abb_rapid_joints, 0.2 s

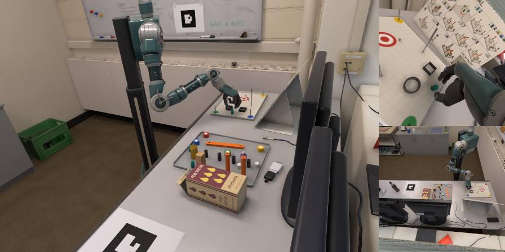R joints -3 22 -9 118 1 -79 36, 460 -218 802, 0 0 -100, 95 -31 0, 31, tips 15 24 124, 24 70 125, 6 70 125, -10 40 66, -22 39 60. Torso joints 725. Base. Camera 174 -1490 1420, 2 87 -49, 99 -8 -10
MoveAbsJ [-3.4,22.5,-9.3,118.1,0.9,-78.8,35.7], vmax, fine, tool0;
g_MoveTo 31.1;
Set_thumb [15.2,23.8,124.2];
Set_index [23.6,70.1,125.5];
Set_middle [6.0,69.7,125.0];
Set_ring [-9.8,39.9,65.9];
Set_little [-21.6,38.9,59.6];
Set_torso [725.4];
Set_base [0.0,0.0,0.0];

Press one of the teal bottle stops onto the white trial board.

MoveAbsJ [-3.8,22.1,-9.6,116.3,0.3,-76.8,35.9], vmax, fine, tool0;
g_MoveTo 26.0;
Set_thumb [15.2,27.4,124.2];
Set_index [23.6,66.1,125.5];
Set_middle [6.0,66.7,125.0];
Set_ring [-10.2,40.0,65.1];
Set_little [-20.7,38.9,58.8];
Set_base [-0.1,0.0,0.0];
